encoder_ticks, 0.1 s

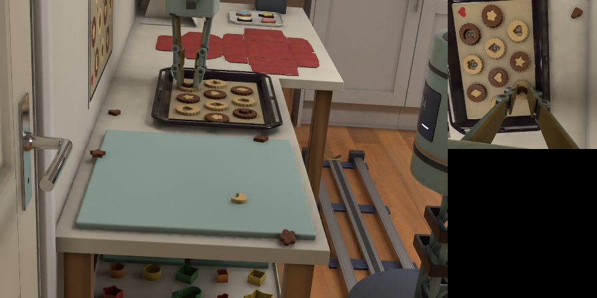R joints 13 46 116 -1 18 -92, 700 -157 835, 0 0 -100, 98 -19 0, 29. Torso joints 160. Camera 685 1638 1399, -4 -92 -39, -100 2 7
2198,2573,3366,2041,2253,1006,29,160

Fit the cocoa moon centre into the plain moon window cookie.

2198,2573,3366,2042,2253,1006,37,160
